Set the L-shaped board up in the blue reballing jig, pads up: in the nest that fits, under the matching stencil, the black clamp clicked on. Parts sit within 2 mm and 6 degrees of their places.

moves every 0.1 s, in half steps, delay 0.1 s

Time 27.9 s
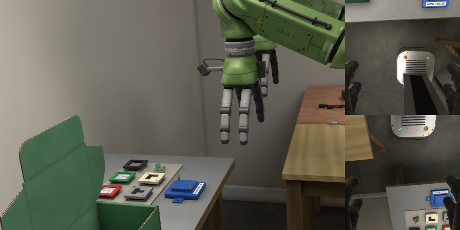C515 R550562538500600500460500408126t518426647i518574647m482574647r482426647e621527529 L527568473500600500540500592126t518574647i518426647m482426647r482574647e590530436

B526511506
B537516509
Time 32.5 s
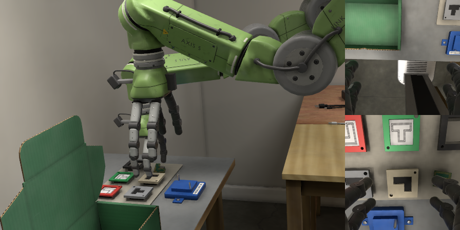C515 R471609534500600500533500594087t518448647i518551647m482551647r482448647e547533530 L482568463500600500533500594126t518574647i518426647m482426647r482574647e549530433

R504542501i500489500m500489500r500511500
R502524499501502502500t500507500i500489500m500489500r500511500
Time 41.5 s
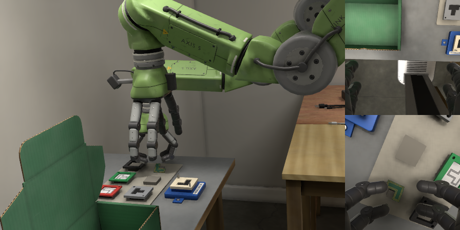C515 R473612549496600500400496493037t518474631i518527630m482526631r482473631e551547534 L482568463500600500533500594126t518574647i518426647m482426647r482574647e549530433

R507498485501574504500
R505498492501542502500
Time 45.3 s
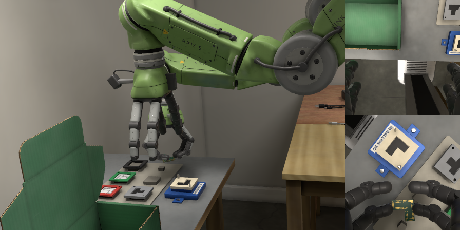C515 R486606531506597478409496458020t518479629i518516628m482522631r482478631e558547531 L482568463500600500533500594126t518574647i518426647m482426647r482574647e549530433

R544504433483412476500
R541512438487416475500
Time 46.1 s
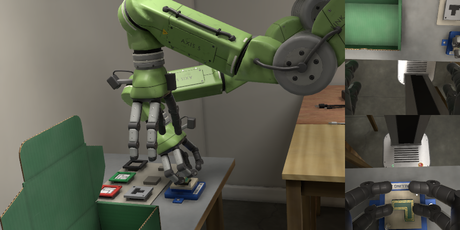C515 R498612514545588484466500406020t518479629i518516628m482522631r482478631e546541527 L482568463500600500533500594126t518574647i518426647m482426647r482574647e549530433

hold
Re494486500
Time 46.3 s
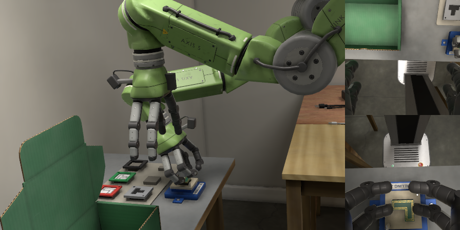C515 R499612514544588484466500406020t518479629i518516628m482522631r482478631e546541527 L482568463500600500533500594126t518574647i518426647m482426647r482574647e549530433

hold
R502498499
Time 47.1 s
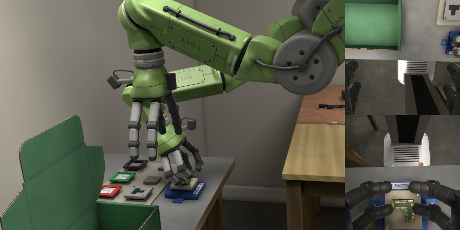C515 R498613514544588484466500406020t518479629i518516628m482522631r482478631e546540527 L482568463500600500533500594126t518574647i518426647m482426647r482574647e549530433

hold
Rm500494498
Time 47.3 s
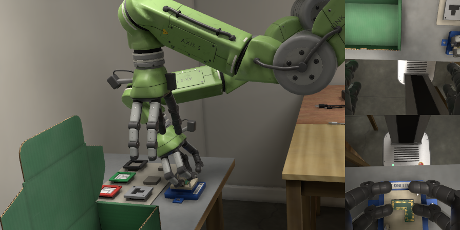C515 R498613514544588484466500406020t518479629i518516628m482522630r482478630e546541527 L482568463500600500533500594126t518574647i518426647m482426647r482574647e549530433

hold
hold
R502500499
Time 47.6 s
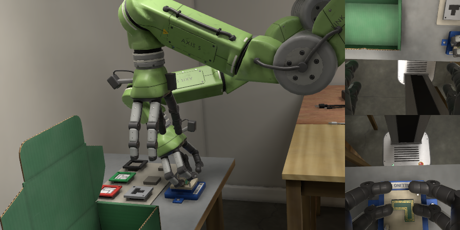C515 R498613514544588484466500406020t518480629i518516628m482521630r482478631e546541527 L482568463500600500533500594126t518574647i518426647m482426647r482574647e549530433

R504498499
hold
hold
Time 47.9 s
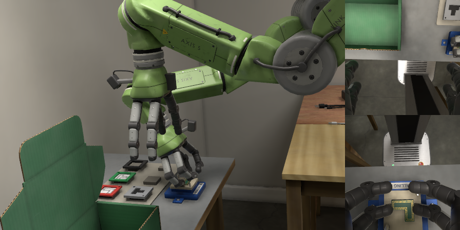C515 R498613514544588484466500406020t518480629i518516628m482521631r482478631e546541527 L482568463500600500533500594126t518574647i518426647m482426647r482574647e549530433

R503500501
R503502501
hold
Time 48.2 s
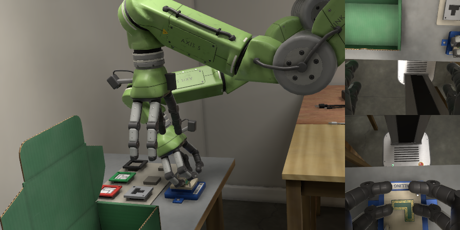C515 R498613514544588484466500406020t518480629i518516628m482522631r482478631e546541527 L482568463500600500533500594126t518574647i518426647m482426647r482574647e549530433

hold
hold
Ri500501500m500495498r500505498
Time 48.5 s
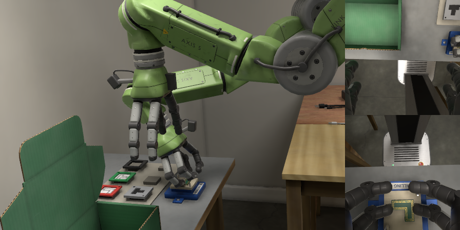C515 R498613514544588484466500406020t518480629i518516628m482522631r482478631e546541527 L482568463500600500533500594126t518574647i518426647m482426647r482574647e549530433

Rt500497500i500505501m500499499r500501499
Rt500495501i500509502m500503500r500497500e498494501
R502500499t500495501i500509502m500505500r500495500
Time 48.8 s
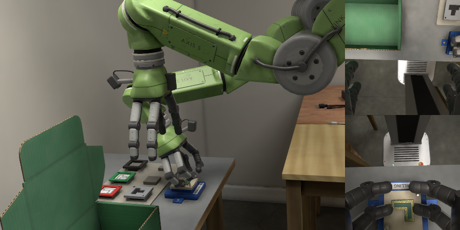C515 R498613514544588484466500406022t518479629i518517629m482522630r482478630e546541527 L482568463500600500533500594126t518574647i518426647m482426647r482574647e549530433

Rm500506501
Rr500495501
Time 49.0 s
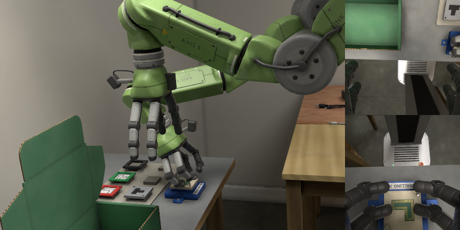C515 R498613514544588484466500406033t518475630i518524630m482524630r482476630e546540527 L482568463500600500533500594126t518574647i518426647m482426647r482574647e549530433

Ri500502500m500504501
R503498501501500502500
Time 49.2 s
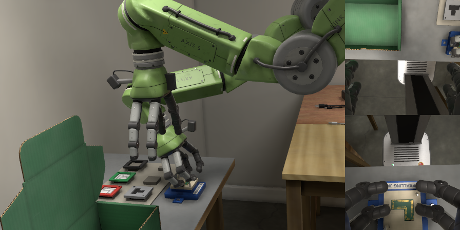C515 R498613514544588484466500406035t518474630i518525630m482526630r482474630e546540527 L482568463500600500533500594126t518574647i518426647m482426647r482574647e549530433

R504490501505500515500
R506480500512500534500m500501500
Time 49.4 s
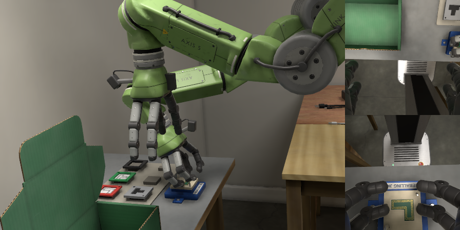C515 R498613514544589484466500406037t518474630i518526630m482527631r482473631e546540527 L482568463500600500533500594126t518574647i518426647m482426647r482574647e549530433

R509474497520500556500m500499500r500501500
R511474496525500570500m500498500
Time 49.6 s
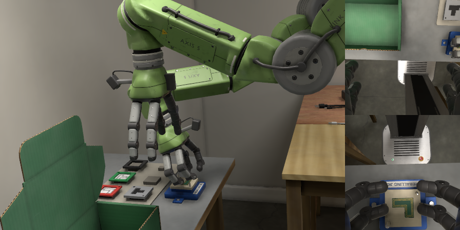C515 R498612514534593488466500406037t518474630i518527630m482528631r482472631e554542526 L482568463500600500533500594126t518574647i518426647m482426647r482574647e549530433

R509480497517500551500
R504490499r500501500
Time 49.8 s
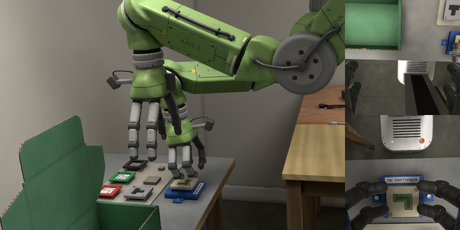C515 R499609514510599497466501406037t518474630i518527630m482527631r482472631e569545527 L482568463500600500533500594126t518574647i518426647m482426647r482574647e549530433

R498498501501500504500
R496502501
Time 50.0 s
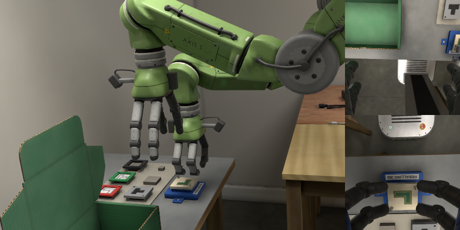C515 R499608514500600500466500406037t518474630i518527630m482527631r482473631e574546527 L483568463500600500533500594126t518574647i518426647m482426647r482574647e549530433

hold
Rt500495505i500504505m500505505r500496505
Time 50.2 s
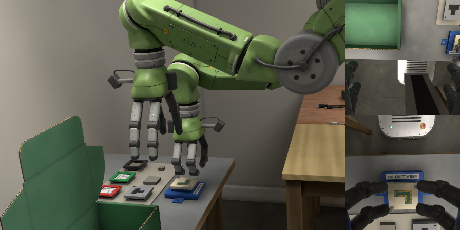C515 R499608514500600500466500406037t518474630i518527630m482526631r482473631e574546527 L482568463500600500533500594126t518574647i518426647m482426647r482574647e549530433

Rt500485512i500518513m500518513r500482513
Rt500468516i500535516m500535516r500465516
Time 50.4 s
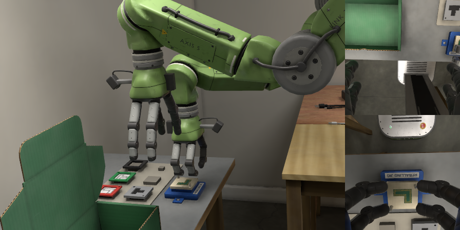C515 R498608514500600500466500406043t518470634i518530634m482530634r482470634e574546527 L482568463500600500533500594126t518574647i518426647m482426647r482574647e549530433

Rt500461510i500538510m500538510r500462510
Ri500524503m500524503r500476503
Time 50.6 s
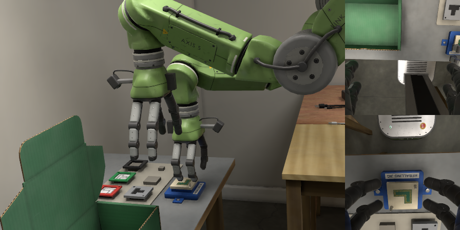C515 R499608514500600500466500406074t518456644i518546644m482546644r482454645e574546527 L482568463500600500533500594126t518574647i518426647m482426647r482574647e549530433

Rt500485499i500513499m500513499r500487499
hold
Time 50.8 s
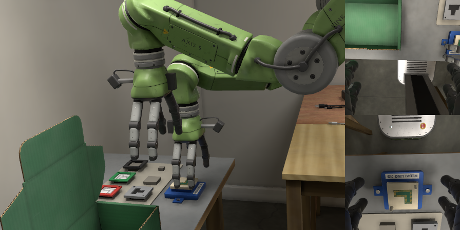C515 R499608514500600500466500406121t518432647i518568647m482569648r482431648e574546527 L482568463500600500533500594126t518574647i518426647m482426647r482574647e549530433

hold
R484492502500498500500t500504500i500497500m500498500r500502500
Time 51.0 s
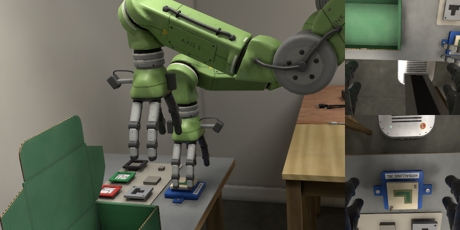C515 R498608514500600500466500406126t518427647i518573646m482573647r482427647e574546527 L482568463500600500533500594126t518574647i518426647m482426647r482574647e549530433

R459488504500490500500t500511500i500491500m500492500r500508500
R426490508500458500500t500512500i500488500m500489500r500511500
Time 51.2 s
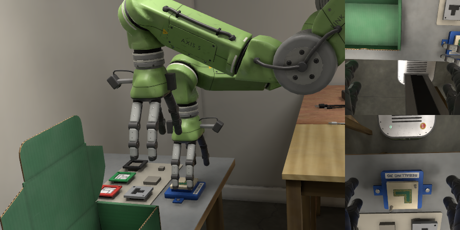C515 R496607514500600500468500405125t518429647i518571647m482572647r482428647e570545527 L482568463500600500533500594126t518574647i518426647m482426647r482574647e549530433

R402498512500424500500t500510500i500488500m500489500r500510500
R388502515500404500500t500506500i500488500m500490500r500510500
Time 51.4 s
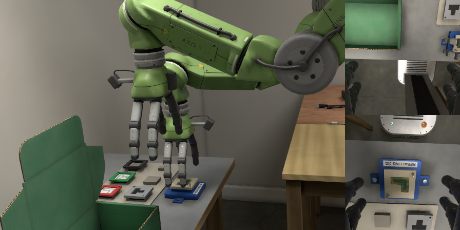C515 R490607515500600500479500402112t518437647i518564647m482566647r482434647e566545526 L483568463500600500533500594126t518574647i518426647m482426647r482574647e549530433

R384504514501400502500t500504500i500495500m500490500r500510500
R384506514499398503500t500504500i500495500m500497500r500503500
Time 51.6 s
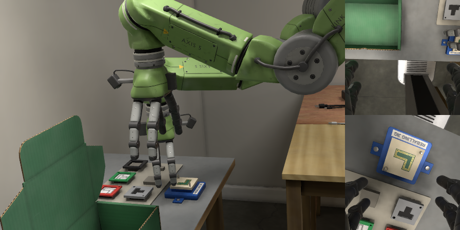C515 R475607517501600500522500402097t518442647i518556647m482558647r482442647e548541525 L482568463500600500533500594126t518574647i518426647m482426647r482574647e549530433

R388506515499400503500t500505500m500497500r500503500
R397506514499406503500t500497500i500497500m500498500
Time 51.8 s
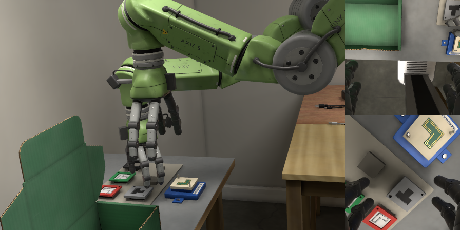C515 R463608518502600500556499417093t518445647i518554647m482555647r482445647e536537525 L482568463500600500533500594126t518574647i518426647m482426647r482574647e549530433

R409506512499416504500t500501500i500491500m500490500r500510500
R426506508501434504500t500502500i500499500m500498500r500502500
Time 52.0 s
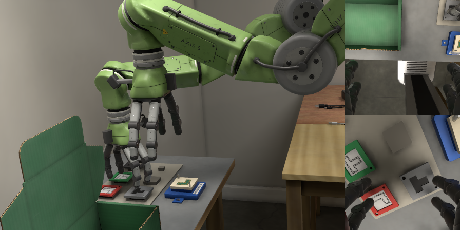C515 R455609519502600500575498434091t518445647i518553647m482554647r482446647e530534525 L482568463500600500533500594126t518574647i518426647m482426647r482574647e549530433

R447504506501452504500t500505500i500496500m500497500r500503500
R472500504499472504500t500502500i500504500m500503500r500497500
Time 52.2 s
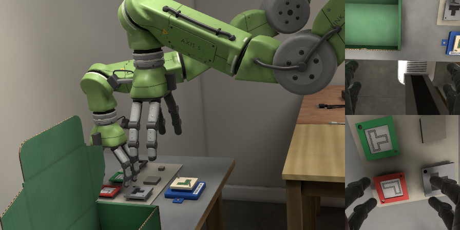C515 R445610521501600500591499459086t518447647i518549647m482549647r482450647e518527525 L482568463500600500533500594126t518574647i518426647m482426647r482574647e549530433

Ri500503500
hold
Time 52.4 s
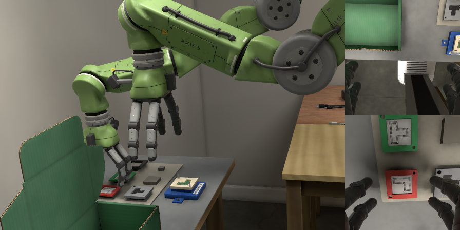C515 R442610521501600500594499467086t518448647i518550647m482550647r482449647e517527525 L482568463500600500533500594126t518574647i518426647m482426647r482574647e549530433

hold
hold
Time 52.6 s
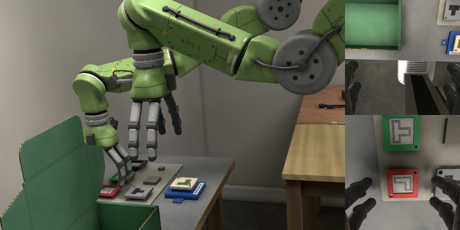C515 R442610521500600500594500467088t518448647i518551647m482551647r482448647e517527525 L482568463500600500533500594126t518574647i518426647m482426647r482574647e549530433

hold
R500522500t500507500i500495500m500496500r500504500
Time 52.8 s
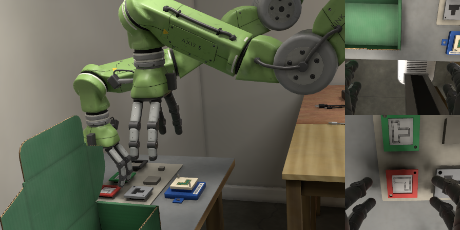C515 R442610521500600500594500466088t518448647i518552647m482551647r482448647e517527525 L482568463500600500533500594126t518574647i518426647m482426647r482574647e549530433

R500540500t500512500i500489500m500490500r500509500
R502538499t500512500i500488500m500490500r500510500
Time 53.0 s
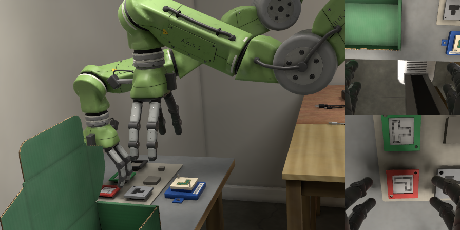C515 R442613521500600500594500466081t518452647i518549647m482549647r482450647e515527525 L482568463500600500533500594126t518574647i518426647m482426647r482574647e549530433

R502520499500500500500i500488500m500489500r500510500
R504510501i500495500m500489500r500511500
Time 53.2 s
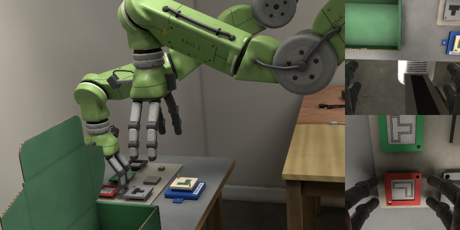C515 R442616521500600500594500466068t518458647i518543647m482544647r482455647e515527525 L482568463500600500533500594126t518574647i518426647m482426647r482574647e549530433

Rt500503500i500495500m500495500r500504500
Rt500505500i500496500m500495500r500505500
